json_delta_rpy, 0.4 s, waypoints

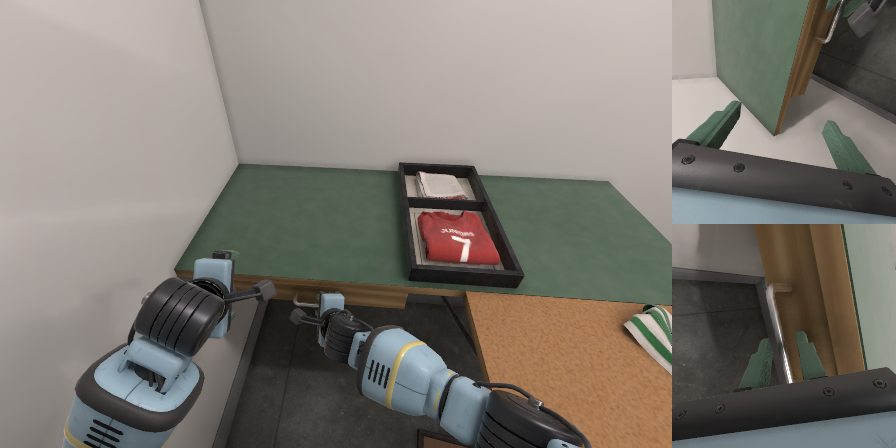R 583 86 730, 72 34 -60, 64 -1 76, 30. L 466 229 953, 71 14 -69, -69 0 -72, 100. Base. Head 5 42. Camera 141 8 1412, 74 6 -67, 9 -100 0

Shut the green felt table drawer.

{"right": {"position": {"x": -29.0, "y": -12.6, "z": 30.0}, "rotation": {"roll": -0.4, "pitch": 0.6, "yaw": 0.3}, "grip": 0.28}, "left": {"position": {"x": -0.1, "y": -0.7, "z": 1.4}, "rotation": {"roll": 0.0, "pitch": 0.5, "yaw": 0.0}}, "base": {"forward": -0.4, "left": 0.0, "turn_left": 0.0}, "head": {"pan": 0.0, "tilt": -0.2}}
